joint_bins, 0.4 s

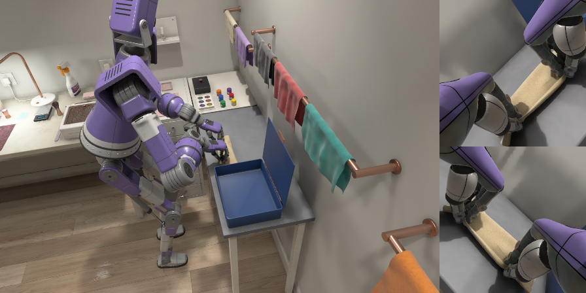R joints 47 40 -85 117 -20 -67 78, 352 -54 745, 18 0 -98, 95 27 17, 0, tips 15 39 125, 21 51 126, 4 49 125, -12 47 122. L joints 13 27 -43 118 -19 -55 43, 355 67 744, 18 0 -98, -95 25 -17, 0, tips 16 -38 125, 22 -50 126, 3 -47 126, -13 -47 122. Torso joints 460. Base. Camera 232 -1137 1757, 8 75 -65, 99 -16 -6

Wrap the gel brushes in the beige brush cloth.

131 127 130 124 144 131 124 0 128 128 128 128 128 128 128 128 128 128 128 128 134 127 127 124 142 122 124 1 128 128 128 128 128 128 128 128 128 128 128 128 128 128 128 128
